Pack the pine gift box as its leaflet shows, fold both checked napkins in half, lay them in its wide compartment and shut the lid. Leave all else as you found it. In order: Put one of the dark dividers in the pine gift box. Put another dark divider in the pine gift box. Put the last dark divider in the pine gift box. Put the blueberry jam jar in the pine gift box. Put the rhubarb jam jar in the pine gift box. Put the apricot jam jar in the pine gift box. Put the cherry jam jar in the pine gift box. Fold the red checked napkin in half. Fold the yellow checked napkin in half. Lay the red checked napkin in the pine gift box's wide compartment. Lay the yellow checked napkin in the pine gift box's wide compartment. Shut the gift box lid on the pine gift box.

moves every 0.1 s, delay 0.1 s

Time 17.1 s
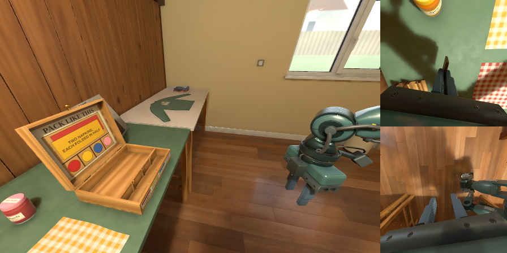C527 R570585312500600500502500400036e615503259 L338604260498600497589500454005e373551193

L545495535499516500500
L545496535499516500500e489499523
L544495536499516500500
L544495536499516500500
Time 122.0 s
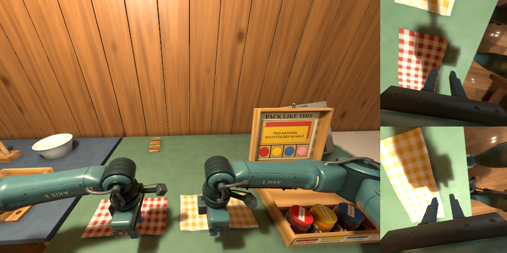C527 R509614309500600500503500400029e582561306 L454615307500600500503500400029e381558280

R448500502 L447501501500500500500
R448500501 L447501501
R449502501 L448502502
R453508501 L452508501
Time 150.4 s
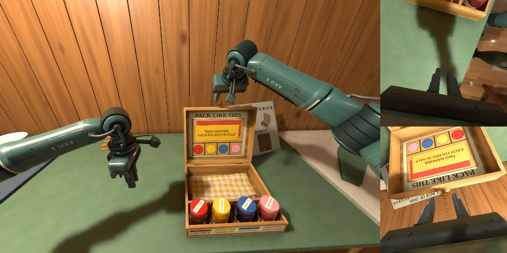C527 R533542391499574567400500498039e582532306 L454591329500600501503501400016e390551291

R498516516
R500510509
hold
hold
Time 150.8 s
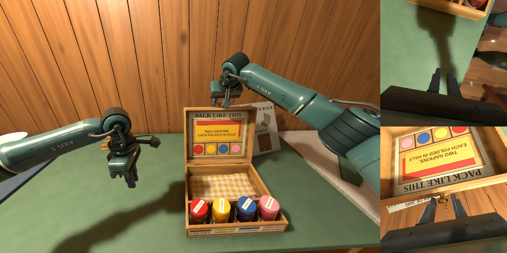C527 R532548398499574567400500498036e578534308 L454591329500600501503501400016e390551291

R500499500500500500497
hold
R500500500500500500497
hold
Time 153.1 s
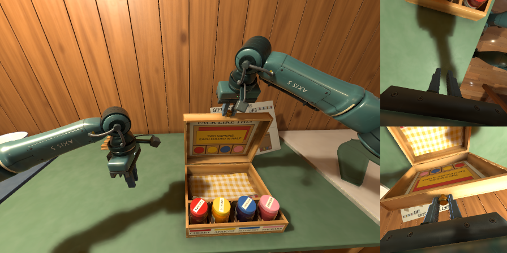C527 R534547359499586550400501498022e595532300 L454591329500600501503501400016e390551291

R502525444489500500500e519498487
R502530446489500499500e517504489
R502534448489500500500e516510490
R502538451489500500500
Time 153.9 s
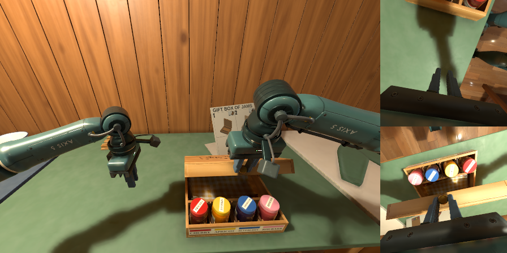C527 R535573320500597525400500497022e606539293 L454591329500600501503501400016e390550291

R501552471489501500500
R501549477490501500500
R501543481492500499500
R501535485493499499500
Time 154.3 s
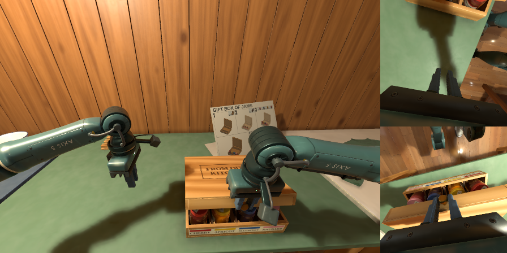C527 R535596308500600510400500498022e609552290 L454591329500600500503500400016e390550291

R501528488494499500500
R501520491495500500500e501506498
R501513493496500500500
R501508495
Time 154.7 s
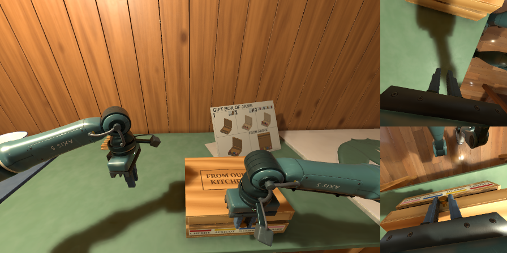C527 R535607305500600504400500498022e609555289 L454591329500600500503500400016e390550290

R501506495
R501504496498500499500
R501504496
R501504496
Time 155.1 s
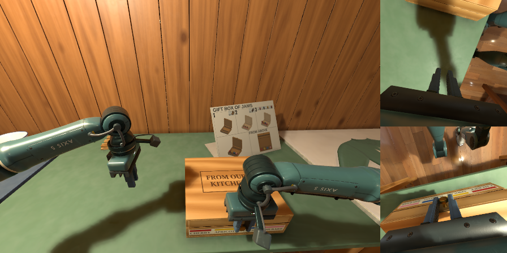C527 R535609305500600503400500498022e609556289 L454591329500600500503500400016e390550291

R501505496498499500500
R501507496497499500500
R501508496497500499518
hold
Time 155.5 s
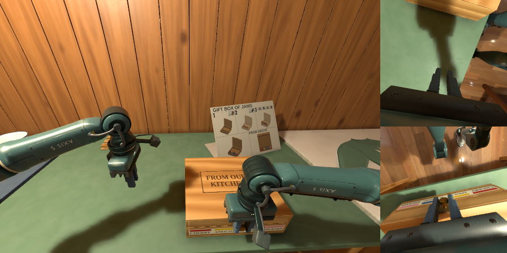C527 R535611304500600501400500497024e609557289 L454591329500600501503501400016e390550291

hold
hold
hold
hold
hold
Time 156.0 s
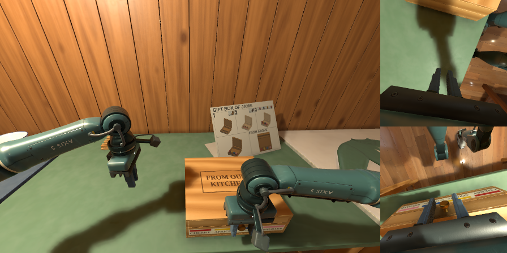C527 R535612304501600500400501498040e608557289 L454591329500600501503501400016e390550291

R500487501
R501474501
R506462501
R514458501
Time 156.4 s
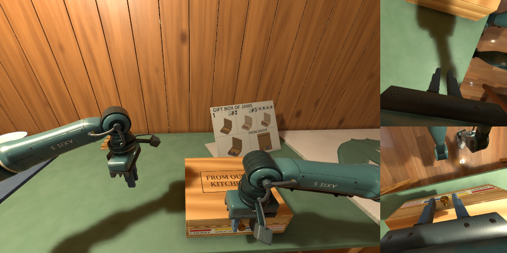C527 R536603304501600500400501498040e609553289 L454591329500600501503501400016e390550291

R529465501
R542476501
R550483502
R551485503
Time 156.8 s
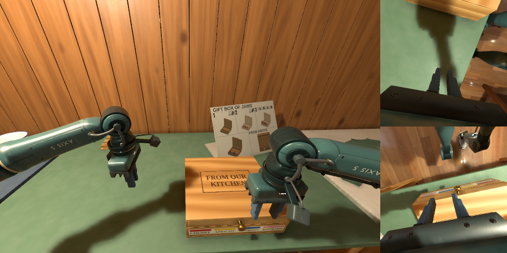C527 R552591304500600500400500498040e620548276 L454591329500600501503501400016e390550291

R551486502500500500500
R549487502
R540489502
R529492501
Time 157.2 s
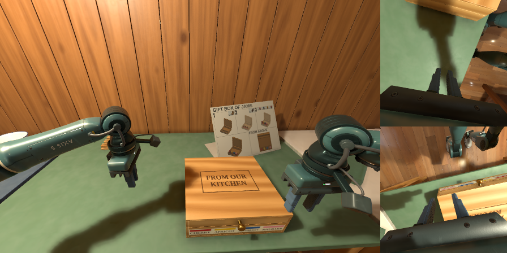C527 R571586305500600500400500498040e628545259 L454591329500600501503501400016e390550291

R515496501
R506498500
hold
hold
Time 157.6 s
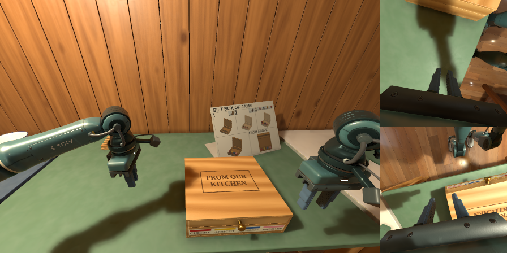C527 R575584304500600500400500497040e629545255 L454591329500600501503501400016e390550291

hold
hold
hold
hold
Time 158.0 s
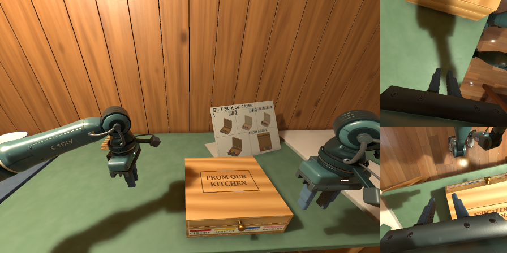C527 R575584304500600500400500498040e629545255 L454591329500600501503501400016e390550291

hold
hold
hold
hold
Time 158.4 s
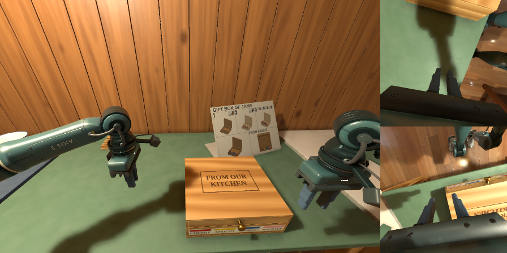C527 R575584304500600500400500498040e629545255 L454591329500600501503501400016e390550291

done
